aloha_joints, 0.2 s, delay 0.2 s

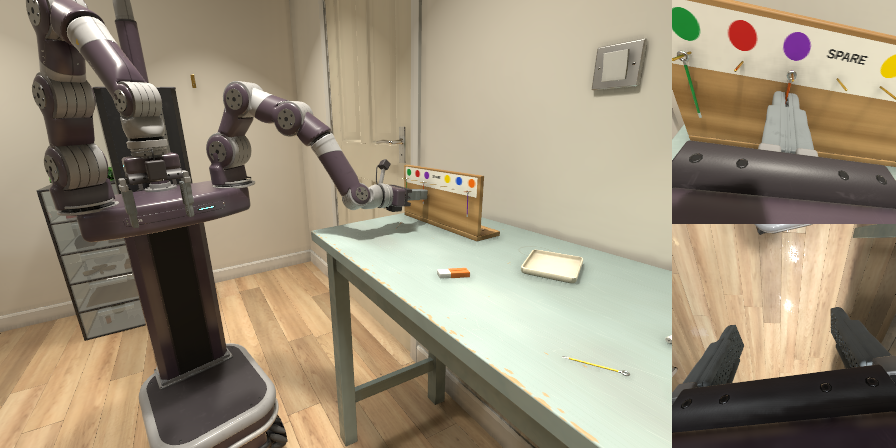R joints -23 12 1 126 0 42 23, 344 -67 157, 0 0 -100, 0 100 0, 94. L joints 33 30 69 50 52 -63 156, 445 621 94, 21 97 -11, 98 -21 -1, 2. Torso joints 634. Base. Camera 1109 -177 322, -78 56 -29, 59 80 -6
[0.569, 0.523, 1.213, 0.866, 0.912, -1.098, 2.716, 0.02, -0.404, 0.208, 0.013, 2.193, 0.000, 0.728, 0.404, 1.00, 0.634, 0.000, 0.000, 0.000]

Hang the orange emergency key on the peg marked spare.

[0.565, 0.514, 1.217, 0.873, 0.918, -1.100, 2.715, 0.04, -0.403, 0.208, 0.013, 2.194, 0.000, 0.728, 0.403, 1.00, 0.634, 0.000, 0.000, 0.000]
